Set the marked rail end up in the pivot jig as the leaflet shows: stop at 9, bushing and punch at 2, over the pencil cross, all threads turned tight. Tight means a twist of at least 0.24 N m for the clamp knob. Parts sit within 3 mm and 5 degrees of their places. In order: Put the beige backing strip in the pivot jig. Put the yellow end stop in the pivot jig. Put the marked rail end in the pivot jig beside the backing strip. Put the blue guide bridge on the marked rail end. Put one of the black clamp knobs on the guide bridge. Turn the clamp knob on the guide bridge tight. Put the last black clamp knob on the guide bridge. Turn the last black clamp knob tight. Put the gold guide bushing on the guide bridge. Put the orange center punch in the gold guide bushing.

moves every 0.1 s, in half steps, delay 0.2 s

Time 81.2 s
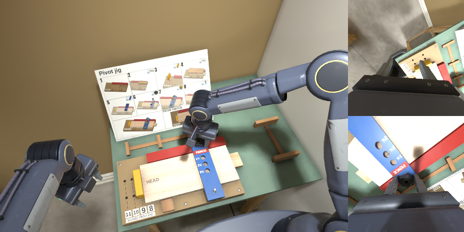C555 R513686348500600500403500522044e575583330 L431661298500600500538500592073e439574225

R504500498498428499460
R501498498499472502460
hold
R503498499500502500465
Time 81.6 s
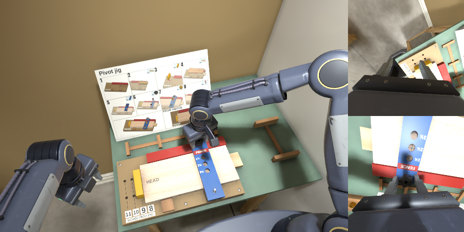C555 R513686348501600500413501450044e579587335 L431661298500600500538500592073e439574225

hold
hold
hold
R503498499502550501500
R503498499502600501500
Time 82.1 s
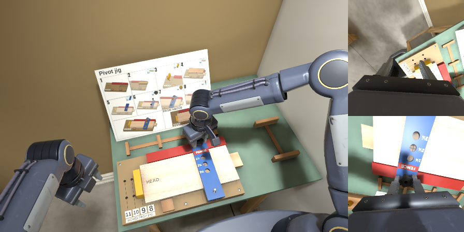C555 R513686348501600500414500449034e579588335 L431661298500600500538500592073e439574225

R503498499500620500500
R503498499500622500500
R504498498502622501500
R504498498501624498500
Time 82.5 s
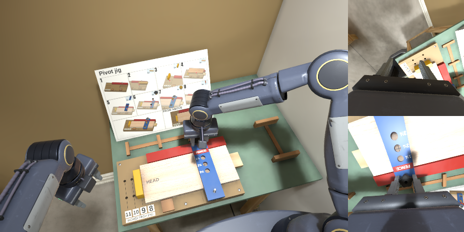C555 R513686348500600500400500504034e576584332 L431661298500600500538500592073e439574225

R505498499501622498500
R505498499500620500500
R505498499501620498500
R507498497501624498500
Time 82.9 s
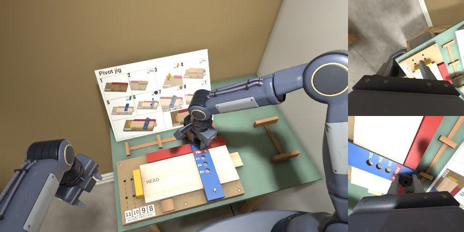C555 R512686348500600500441500581034e571579326 L431661298500600500538500592073e439574225

R507498497501622498500
R505498496500620500500
R505498496500620500500
R505498496501620498500
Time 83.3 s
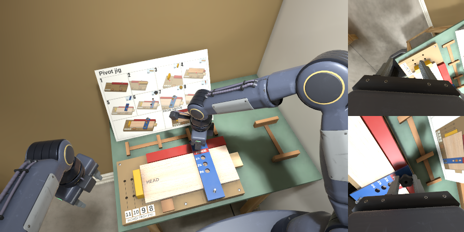C555 R512686348500600500526500596034e565576320 L431661298500600500538500592073e439574225

R506498494501620498500e458492461
R506498494500622500500e458494461
R506498494500622500500
R504500493498622499500
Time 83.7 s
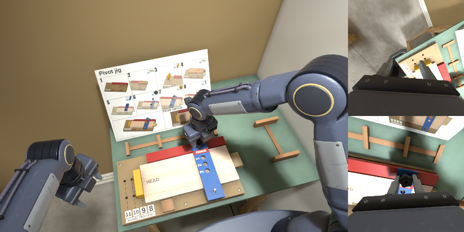C555 R513686349500600500586500550034e558573313 L431661298500600500538500592073e439574225

R504500493498620499500
R503500495500620500500
R503500495500620500500
R503500495500622500500
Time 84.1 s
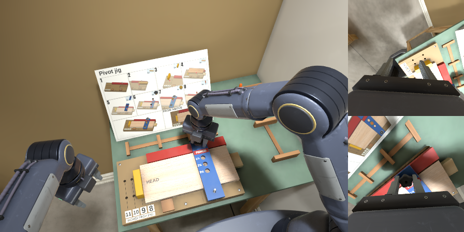C555 R513686349500600500588500453034e550573305 L431661298500600500538500592073e439574225

R503500495500622500500
R503500495500622500500
R502500497500620500500
R502498497500612500510
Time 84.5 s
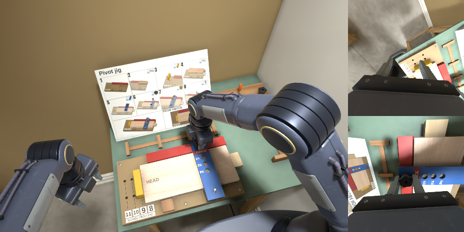C555 R513686348500600500518500402034e542575298 L431661298500600500538500592073e439574225

R502498497500572500500
hold
R503500499501504498500
R503500499
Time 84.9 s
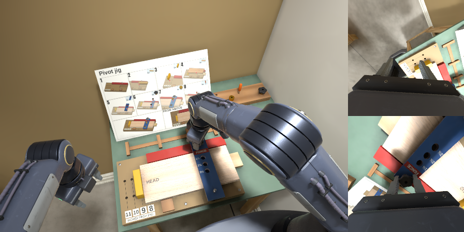C555 R513686348500600500447500415044e535578291 L431661298500600500538500592073e439574225

hold
hold
R503498499499450502500
R503498499499400502500
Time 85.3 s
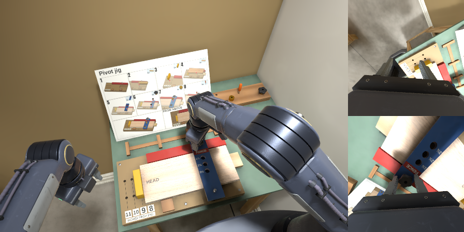C555 R513686348501600500445501416044e535578291 L431661298500600500538500592073e439574225

R503498499500380500500
R502500497500380500500
R502498497500378500500
R503498499500378500500
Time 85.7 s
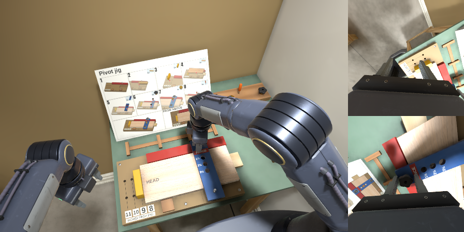C555 R513686348500600500500500400044e540575296 L431661298500600500538500592073e439574225

R503498499498380499500
R501498498498380499500
R501498498499380502500
R503500499499380502500
